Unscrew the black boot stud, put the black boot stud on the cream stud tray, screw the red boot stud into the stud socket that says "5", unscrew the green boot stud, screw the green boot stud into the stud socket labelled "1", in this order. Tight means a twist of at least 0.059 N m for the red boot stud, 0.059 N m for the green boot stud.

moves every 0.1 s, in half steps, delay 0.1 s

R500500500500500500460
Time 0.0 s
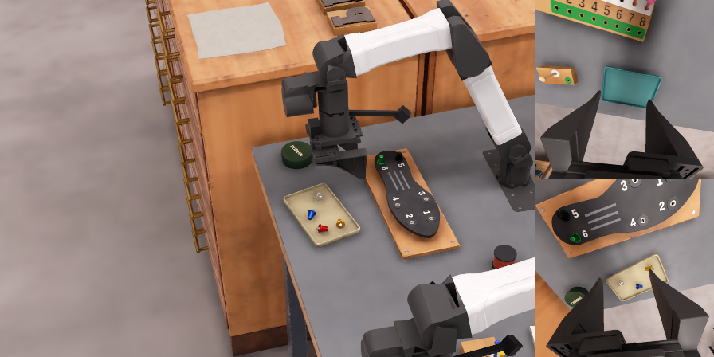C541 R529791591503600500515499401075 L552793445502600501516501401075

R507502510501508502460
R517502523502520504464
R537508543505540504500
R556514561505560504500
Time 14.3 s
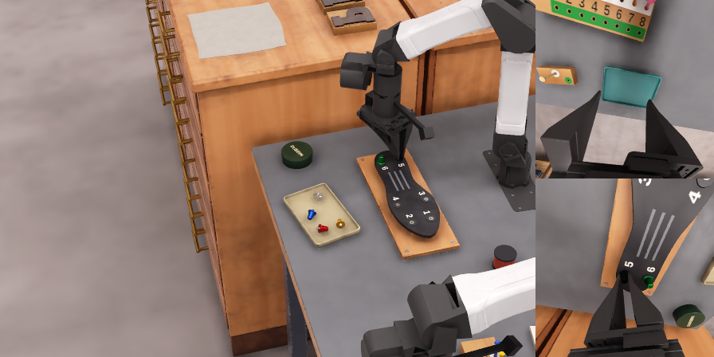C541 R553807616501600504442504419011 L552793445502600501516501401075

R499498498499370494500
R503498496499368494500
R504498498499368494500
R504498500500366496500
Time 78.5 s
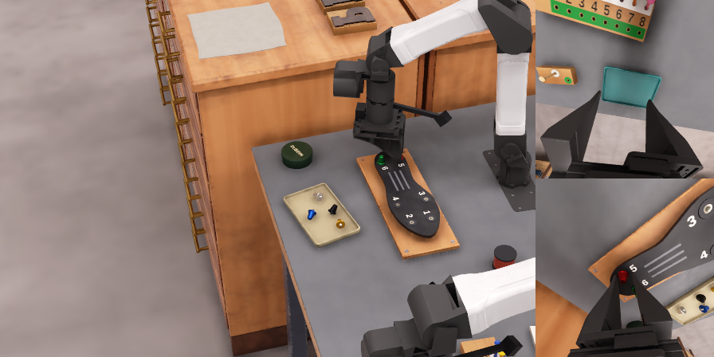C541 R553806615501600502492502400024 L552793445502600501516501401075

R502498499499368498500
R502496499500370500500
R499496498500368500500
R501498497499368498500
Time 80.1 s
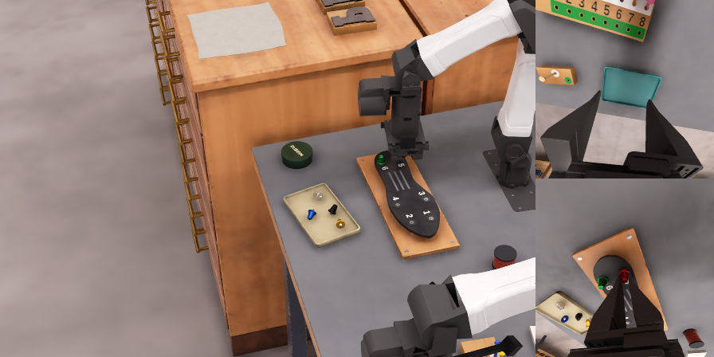C541 R552806615500600502600500495011 L552793445502600501516501401075

R494502501499632503500
R496502500499632503500
R500502500499632503500
R502502499499632503500
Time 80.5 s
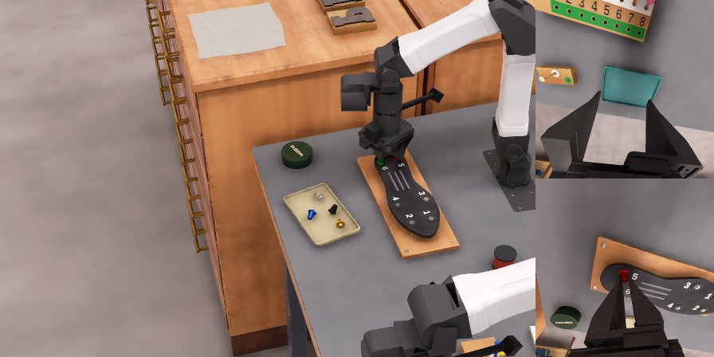C541 R552806616500600503561502420011 L552793445502600501516501401075

R502502499498630501500
R503502496498632501500
R507502496498632501500
R506502494498634501500
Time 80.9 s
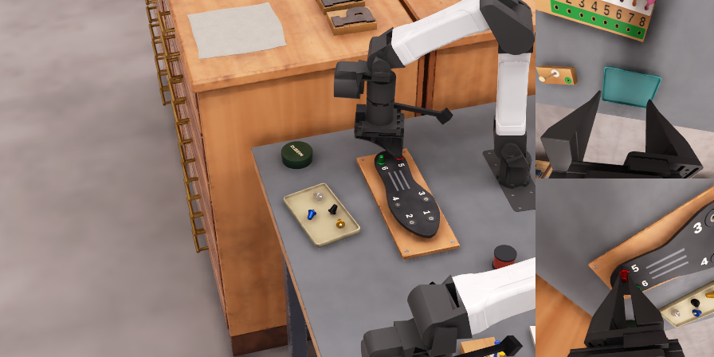C541 R553806616500600503469503405011 L552793445502600501516501401075

R505504493496632502500
R505504493497634504500
R505502493497632504500
R505502493497634504500
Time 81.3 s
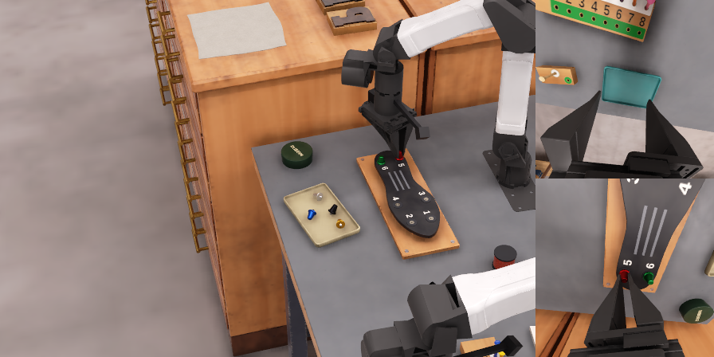C541 R553807616501600504407502462011 L552793445502600501516501401075

R507502492496632502500
R508502489496630502500
R506502485496628502500
R504502486496604502500
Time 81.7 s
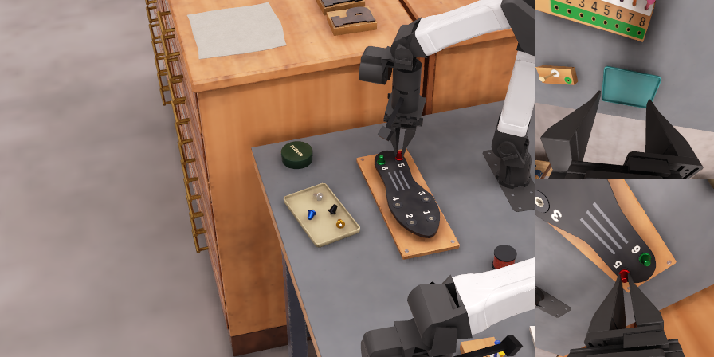C541 R553807615501600503411500546011 L552793445502600501516501401075

R505502488496558500500
hold
hold
R505502488497500499513
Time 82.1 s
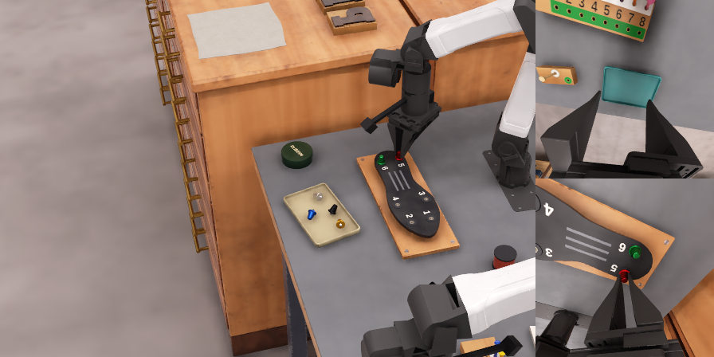C541 R553807615502600503425499566011 L552793445502600501516501401075

hold
hold
hold
R503500494496494500500
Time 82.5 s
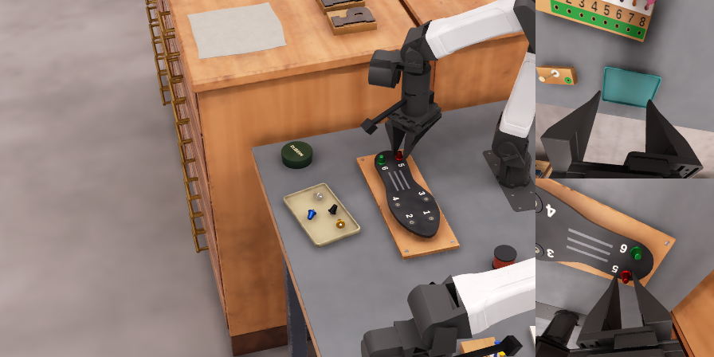C541 R553807615502600503425499566024 L552793445502600501516501401075

R497500499496456500500
R489500506498412501500
R484500509498380501500
R484498504498370501500
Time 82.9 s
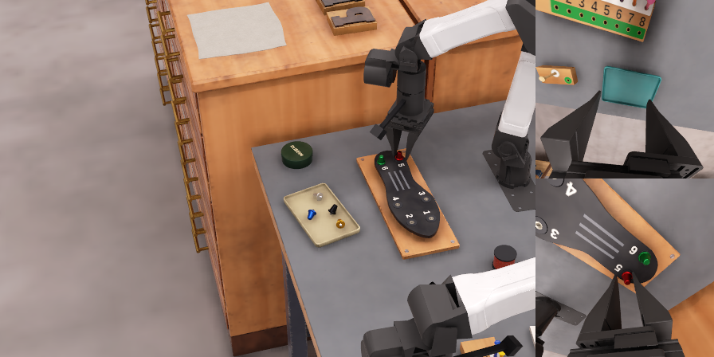C541 R553807615502600502406501535024 L552793445502600501516501401075

R489498504497368499500
R491500505499368498500
R494500501499368498500
R496498497498368496500
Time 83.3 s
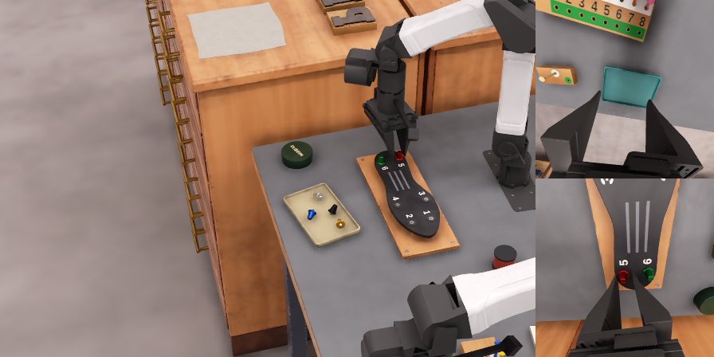C541 R553807616501600502418502443024 L552793445502600501516501401075

R496498500498366496500
R496498502498366496500
R500498500499368498500
R502498499499370498500
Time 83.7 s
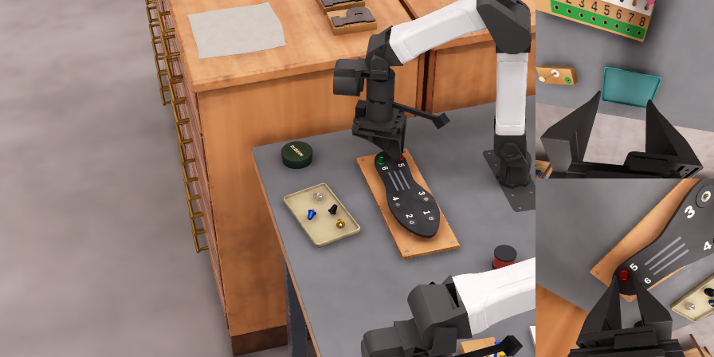C541 R553807616501600502491502400024 L552793445502600501516501401075

R501498497499368498500
R502498499500368500500
R499496498500368500500
R499496498500368500500
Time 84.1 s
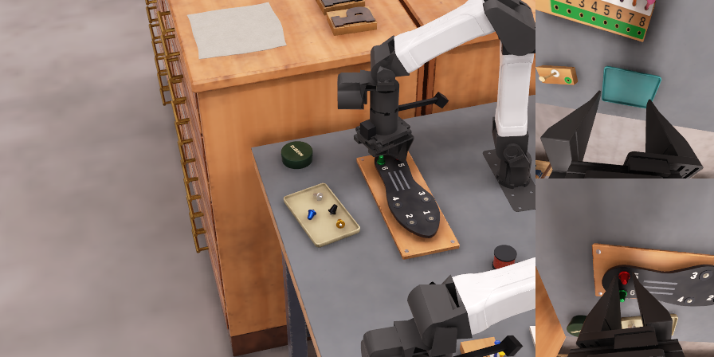C541 R552807616501600502571501429024 L552793445502600501516501401075

R501498497499370498500
R506500499500370496500
R507500501500372496500
R506502503500378496475
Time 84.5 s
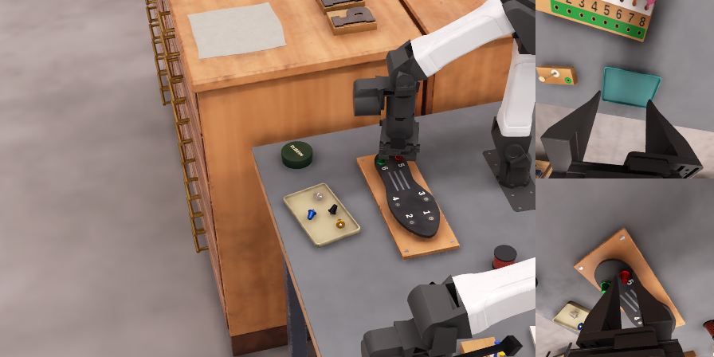C541 R552807616501600502600499506024 L552793445502600501516501401075

R506502503499416498500
hold
hold
R505500502502506499500
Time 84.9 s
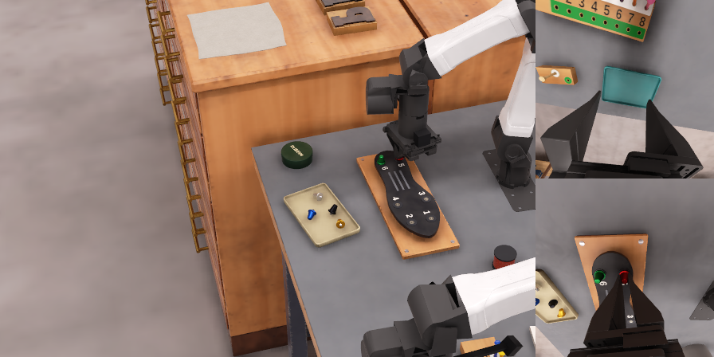C541 R552807615501600502591499541012 L552793445502600501516501401075

R497500499501544502500
R490498499500590504500
R492498502502622504500
R493498504502632504500
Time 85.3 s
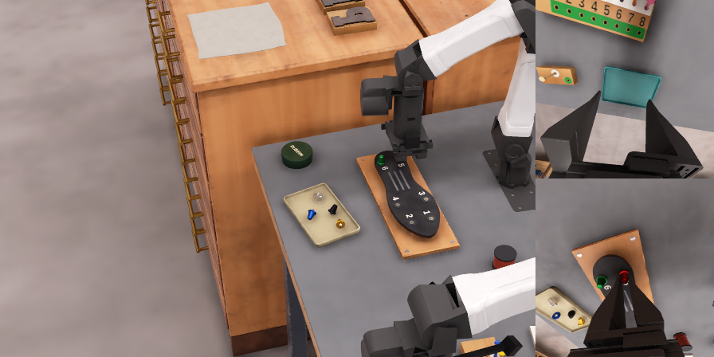C541 R552807616500600502600500495012 L552793445502600501516501401075

R493498504500632504500
R494498501500634504500
R496498500499632503500
R497498499499632503500
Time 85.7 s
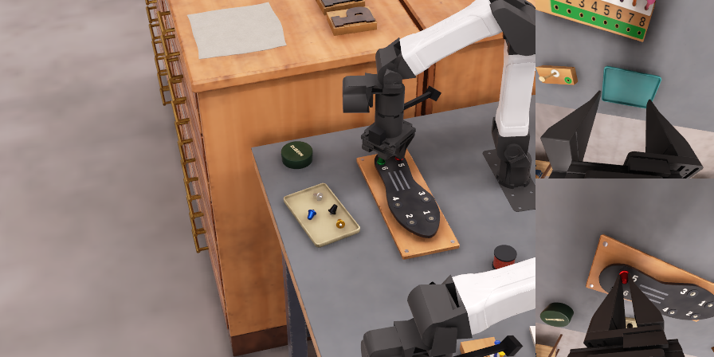C541 R552807616501600503560502420012 L552793445502600501516501401075

R497500499499632503500
R499500498501632502500
R503500496499634503500
R506500494499632503500
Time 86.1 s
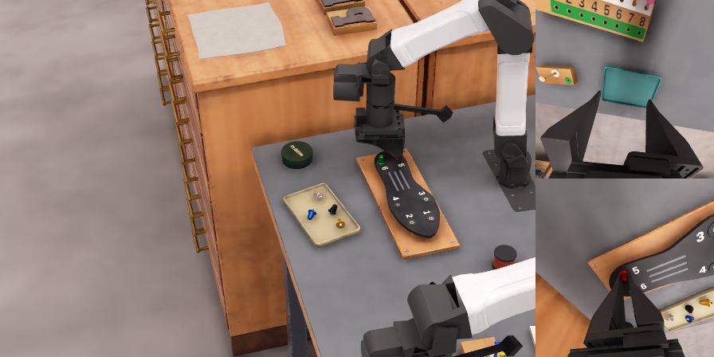C541 R553807616501600503490503401012 L552793445502600501516501401075

R506500494497632504500
R506500494497632504500
R504500495497632504500
R504500495497632504500
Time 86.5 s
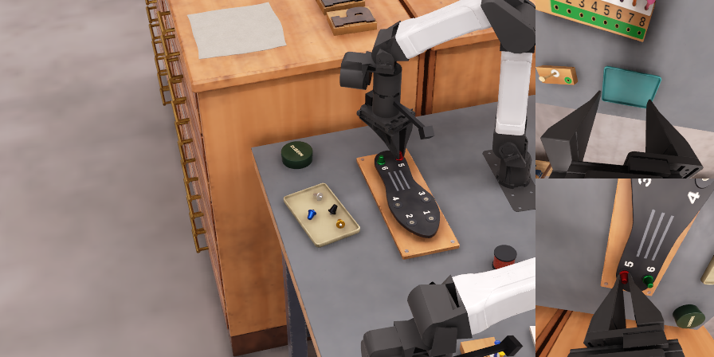C541 R553807616501600503418502443012 L552793445502600501516501401075

R508500493499632503500
R510500493498632501500
R506500490498630501500
R505498488498620501500
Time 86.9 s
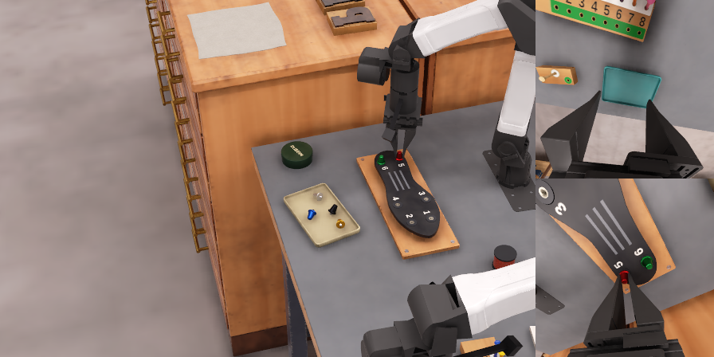C541 R553807615502600503407500536012 L552793445502600501516501401075

R506498490498580501500
R505498493498536501500
hold
hold
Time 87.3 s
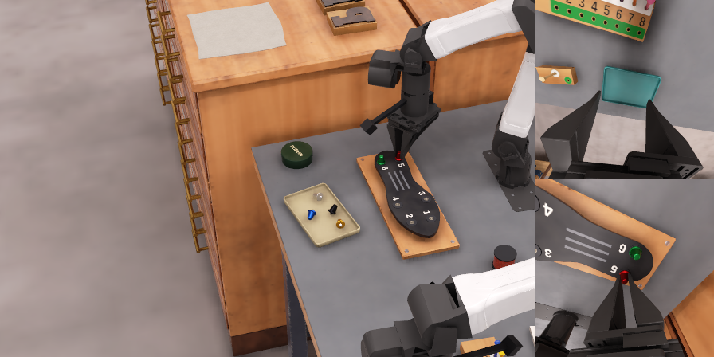C541 R553807615502600503425499566012 L552793445502600501516501401075

R507498492497500499513
hold
hold
hold
R503498494496494502500
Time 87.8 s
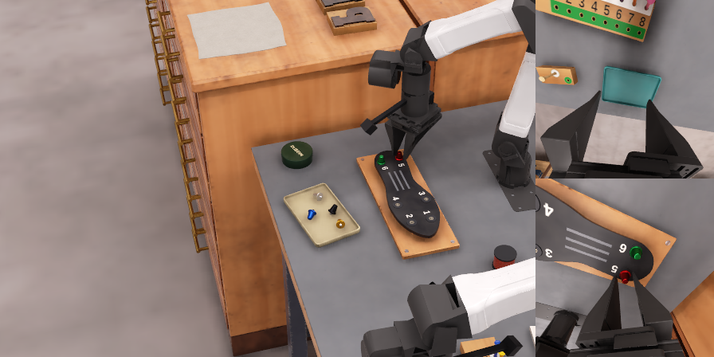C541 R553807615502600503425500566025 L552793445502600501516501401075

R496498500496456502500
R489498506498410501500
R484496509498380501500
R484496504498370501500
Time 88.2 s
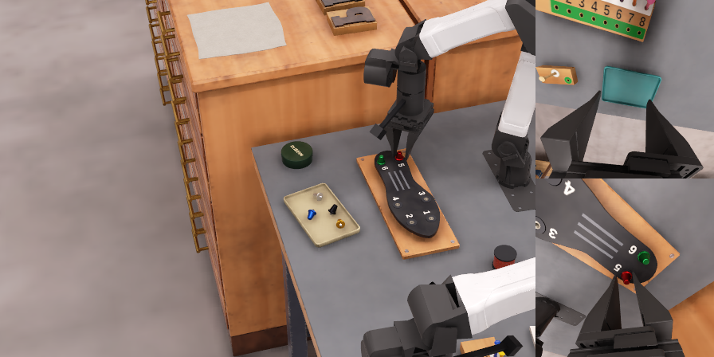C541 R553807615502600502406501535025 L552793445502600501516501401075

R488498502497368499500
R492500502499366498500
R494500501499368498500
R497498499498370496500
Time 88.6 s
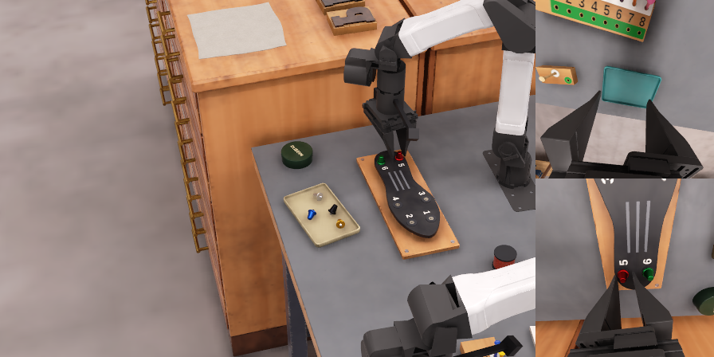C541 R553807616501600502413502451025 L552793445502600501516501401075

R495498498498368496500
R495498498498368496500
R497498499499368498500
R502498499499366498500
